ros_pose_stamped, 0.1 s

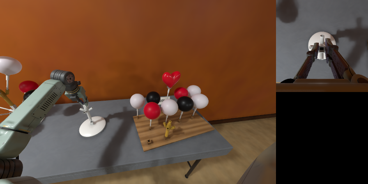R 859 28 248, 37 -14 -92, -34 -94 0, 17. Base. Camera 234 -45 643, 74 -42 -52, -50 -87 0
pose: {position: {x: 0.8594, y: 0.0282, z: 0.2476}, orientation: {x: 0.965, y: -0.167, z: 0.199, w: 0.036}}
gripper: {position: 0.0174}
base: {forward: 0.0000, left: 0.0000, turn_left: 0.000}

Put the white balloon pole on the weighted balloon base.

pose: {position: {x: 0.8602, y: 0.0277, z: 0.2456}, orientation: {x: 0.967, y: -0.167, z: 0.189, w: 0.037}}
gripper: {position: 0.0000}
base: {forward: -0.0001, left: -0.0001, turn_left: 0.000}
